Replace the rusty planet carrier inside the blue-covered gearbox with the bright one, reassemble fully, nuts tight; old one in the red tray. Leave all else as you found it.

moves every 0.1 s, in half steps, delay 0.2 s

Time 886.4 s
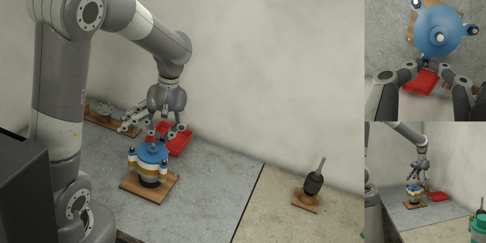C536 R506675478500600500400500500007t500485677i530626655m500515679r470626655e460557405

Rt500505497m500489497
Rt500507497m500488496
Rt500509496m500487495
R500502498500500500500t500509497m500488495
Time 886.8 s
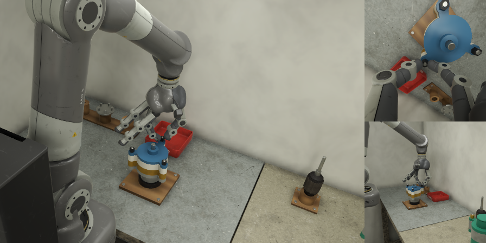C536 R506675478500600500405500468008t500483676i530626655m500514679r470626655e460557405

Rt500504499m500495498
R500502500500504500500t500499500m500501500
R500502500500534500500t500498500m500502500
R500502500500572500500t500496500m500503500
R500500500500592500500t500496500m500504500
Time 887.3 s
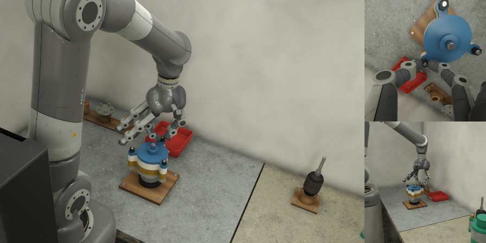C536 R506675478500600500404500472009t500482676i530626655m500515679r470626655e460557405

R500500500500596500500t500492499i500499501m500509499r500499501
R502500500500596500500m500506499
R502500500500594500500t500497500
R500498500500596500500r500499501
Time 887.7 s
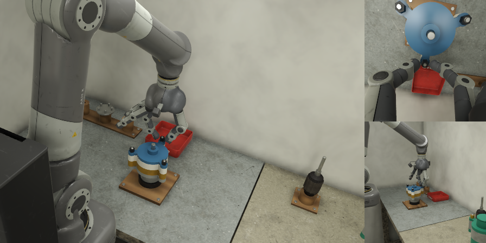C536 R506675478500600500408500540021t500477676i530626656m500521679r470626656e460557405

R498498500500596500500
R500500500500596500500m500499500
R500500500500596500500
R500500500500596500500
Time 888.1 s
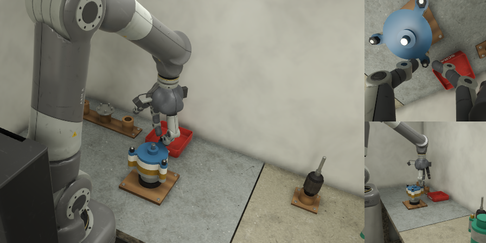C536 R506675478500600500459500591025t500475676i530625656m500523678r470625657e460557405

R500500500500598500500
R500500500500598500500
R500500500500596500500
R500500498500596500500
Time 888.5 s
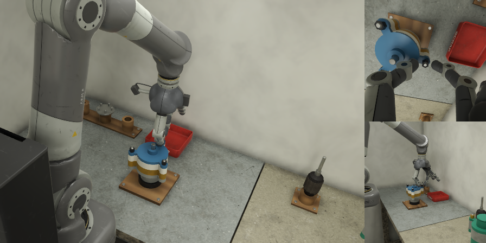C536 R506675478500600499532501595024t500475676i530625656m500522678r470625657e460557406

R500500498500596500500
R500500500500596500500
R500500500500596500500
R500500500500596498500
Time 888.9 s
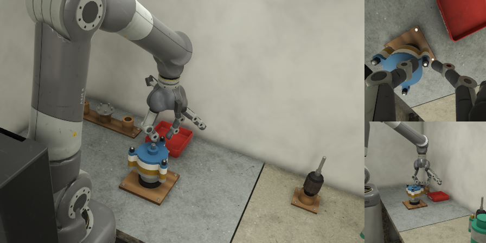C536 R506675477500600500592501540024t500475676i530625656m500522678r470625657e460557406

R500498500500596498500
R500498500500596500500
R500500500500596500500
R500502500500598500500
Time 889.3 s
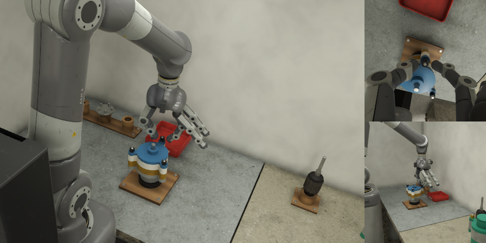C536 R506675477500600500597500476024t500475676i530625656m500522678r470625657e459557405

R500500500500596500500
R500500500500596500500
R500500500500596500500
R498500500500596500500
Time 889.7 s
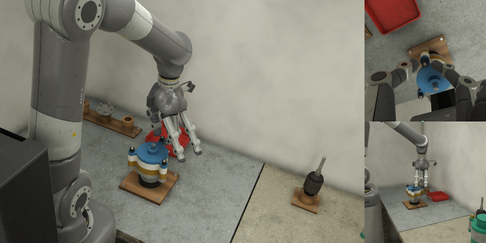C536 R506675477500600500556500417024t500475676i530625656m500522678r470625657e459557406

R500500500500596500500
R500500500500580500500
R500500500500542500500
hold
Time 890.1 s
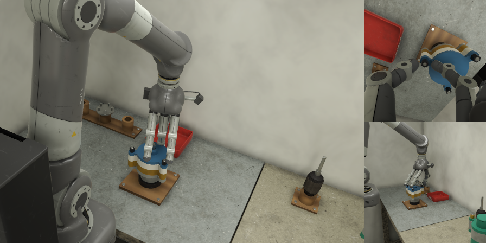C536 R506675477500600500486500401024t500475676i530625656m500522678r470625657e459557406

hold
Rt500506500i500501499m500494500r500501499
Rt500510500m500490500
hold
Rr500501499
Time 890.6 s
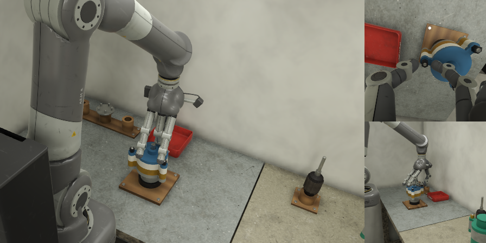C536 R506675477500600500476500403022t500476676i530625656m500521678r470625657e459557405

Rt500506499m500496499
Rt500508499m500494499
Rt500510498m500492498
Rt500512496m500490497
Rt500513495m500487496
Rt500514493m500485494
hold
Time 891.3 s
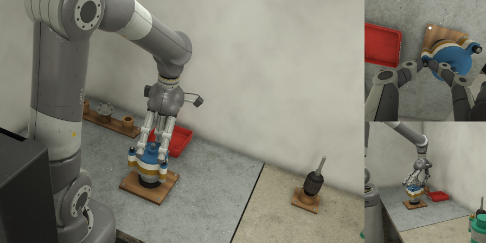C536 R506675478500600500476500403007t500485677i530626655m500515679r470626655e459557405

hold
R500502498498482500500
R500502498500458500500t500501499m500496498
R500500498500436500500t500502499m500494497
R500500498500418500500m500491495
R500502500500408500500t500505498m500489494
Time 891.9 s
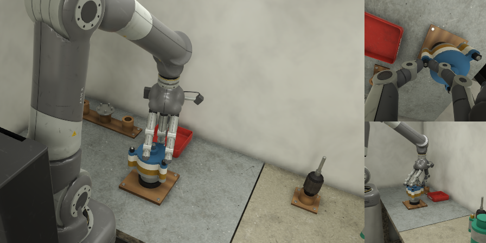C536 R506675478500600500497500400008t500484676i530626655m500515679r470626655e459557406

R500500500500404500500t500508497m500488494
R500500500500402500500t500510497m500486495
R500500500500402500500
R500500500500402500500
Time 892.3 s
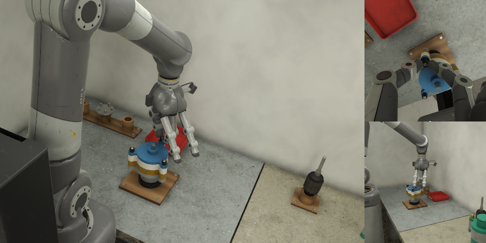C536 R506675478500600500563500422008t500483676i530626655m500514678r470626655e459557406

R500500500500402500500
R502500500500404500500t500502499m500497500
R502500500500404500500t500503499m500495500
R500502500500402500500t500505498m500493499
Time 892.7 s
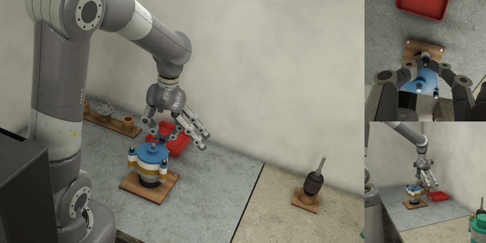C536 R506675478500600500599500486007t500484677i530626655m500515678r470626655e459557406

R500502500500402500500t500507497m500490498
R500502500500402500500t500509496m500488496
R500502500500402502500t500510496m500486494
R500502500500404502500
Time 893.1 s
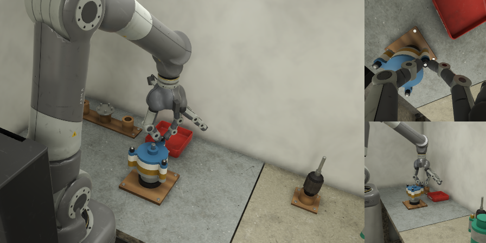C536 R506675478500600500582500557008t500483676i530626655m500515680r470626655e460557405

R500502500500404500500
R500502500500402500500t500502500m500497499
R500502500500402500500t500503499m500496497
R500502500500404500500t500505499m500493496
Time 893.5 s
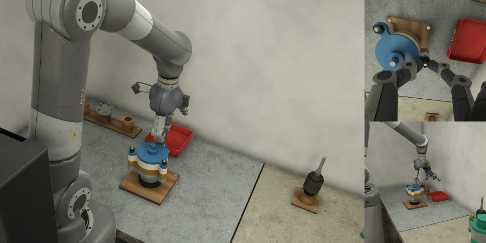C536 R506675478500600500521500598007t500484676i530626655m500515679r470626655e460557405

R500502500500404500500t500507498m500491495
R500502500500402500500t500509497m500488495
R500500500500402500500t500510497m500486495
R500500502500402500500
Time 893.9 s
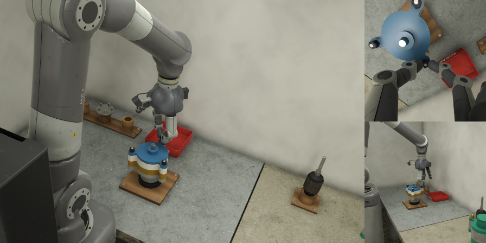C536 R506675477500600500449500586008t500484677i530626655m500515678r470626655e460557405

R500502502500404500500
R498502500500404500500
R498502500500404500500
R498502500500416500500
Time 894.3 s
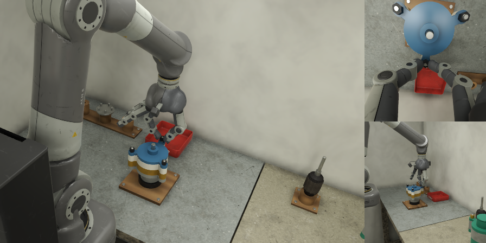C536 R506675478500600500404500528007t500484677i530626655m500515678r470626655e460557405

R498502500500434500500
R498502500498460502500
hold
R498502500500498500500t500502499m500497500
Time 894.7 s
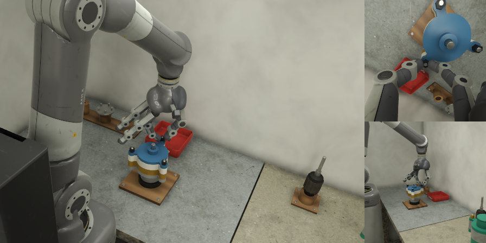C536 R506675478500600500404500471007t500484677i530626655m500515678r470626655e460557405

Rt500503498m500495499
Rt500504497m500492498
hold
Rt500502499m500497499
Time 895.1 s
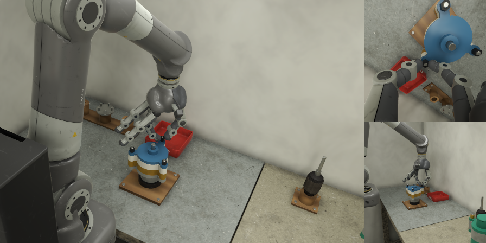C536 R506675478500600500406500467009t500483676i530626655m500515679r470626655e460557405

R500502500500504500500t500500501m500501500
R500502500500534500500t500498501m500503500
R500500500500572500500t500497501m500504500
R500500500500592500500t500496500m500505500
R500500500500596500500t500492499i500499501m500507499r500499501
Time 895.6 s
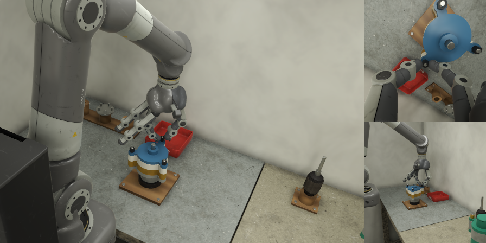C536 R506675478500600500402500478011t500482677i530626655m500516679r470626655e460557405

R500500500500596500500m500505499
R500500500500596500500t500496499m500502499
R500500500500596500500t500499500i500499501r500499501
R500500500500596500500t500501500
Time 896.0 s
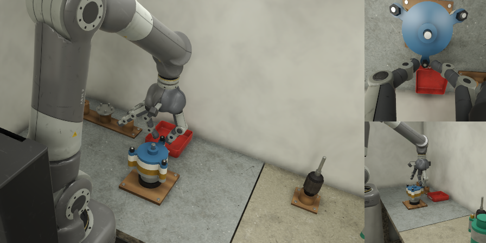C536 R506675478500600500412500548023t500476676i530626656m500522678r470626656e460557405

R500498500500596500500
R500498500500596500500
R500500500500596500500
R500500500500596500500
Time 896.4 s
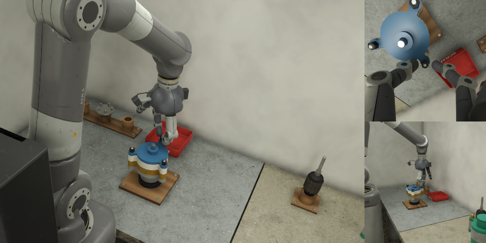C536 R506675478500600500468500595025t500475676i530625657m500523678r470625657e460557405

R500500500500596500500
R500500500500596500500
R500500498500596500500
R500500500500596500500
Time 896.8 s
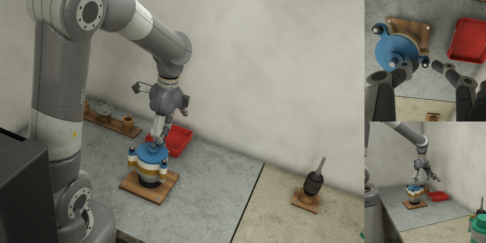C536 R506675478500600500540500592024t500475676i530625657m500523678r470625657e460557406

R500500500500598500500
R500500500500596500500
R500500500500596500500
R500500500500596500500
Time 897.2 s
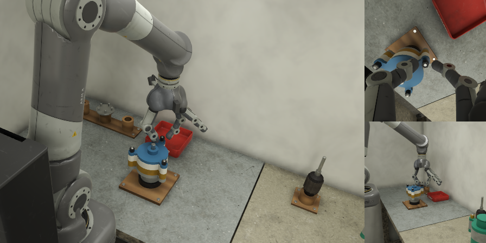C536 R506675478500600500592500540024t500475676i530625657m500523678r470625657e460557406

R500500500500596500500
R500500500500596500500
R500500500500598500500
R500500500500598500500
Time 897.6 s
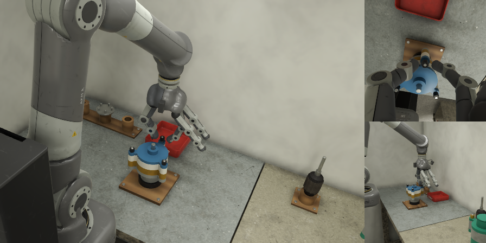C536 R506675478500600500595500468024t500475676i530625657m500523678r470625657e460557406

R500500500498596500500
R500500500498596500500
R500500500500596500500
R500500500500594498500
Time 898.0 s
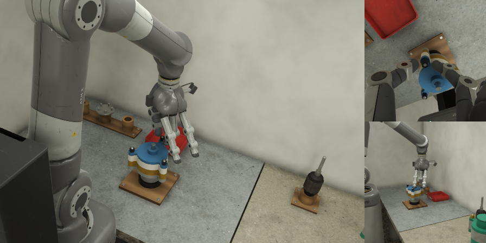C536 R506675477499600500547500412024t500475676i530625657m500523678r470625657e459557406

R500500500500578498500
R500500500500542500500
hold
hold
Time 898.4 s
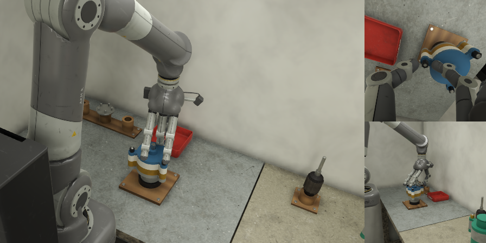C536 R506675478500600500481500402024t500475676i530625657m500523678r470625657e459557406

hold
Rt500508500i500501499m500492500r500501499
hold
hold
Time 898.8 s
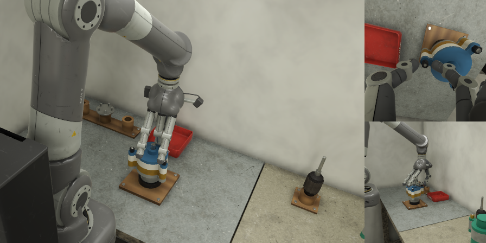C536 R506675478500600500476500403024t500475676i530625657m500523678r470625657e459557406

Ri500501499r500501499
Rt500503500m500498500
Rt500504499m500497500
Rt500505498m500495499
Rt500506498m500494499
Rt500506497m500494498
Rt500506497m500493498
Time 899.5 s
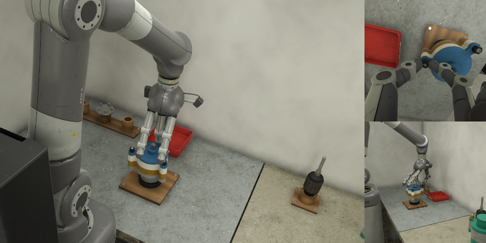C536 R506675478500600500476500403008t500483676i530626655m500515679r470626655e459557406

Rm500493497
hold
R500500500500498500500
R500500500500480500500
R500498500500460500500
R500498500500436500500
R500500500500416500500
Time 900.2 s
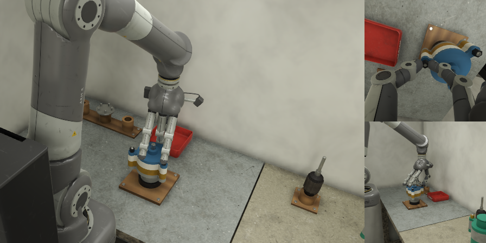C536 R506675478500600500486500401008t500483676i530626655m500515678r470626655e459557406

R500500500500408500500
R500498500500406500500
R500498500502404500500
R500500500502404500500
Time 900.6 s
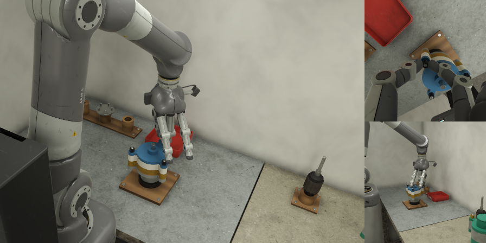C536 R506675478500600500548500412008t500483676i530626655m500515678r470626655e459557406

R500500498500406500500
R500500500500406500500
R500500500500406500500
R500500500500404500500
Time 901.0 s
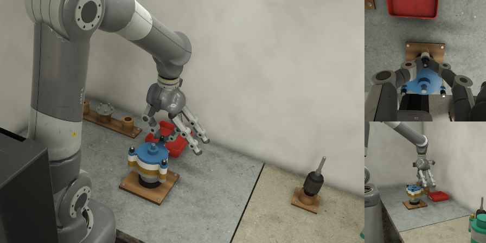C536 R506675478500600500594500467008t500483676i530626655m500515678r470626655e459557406

R500500500500404500500
R500500500500404500500
R500500500500404500500
R500500500500406500500
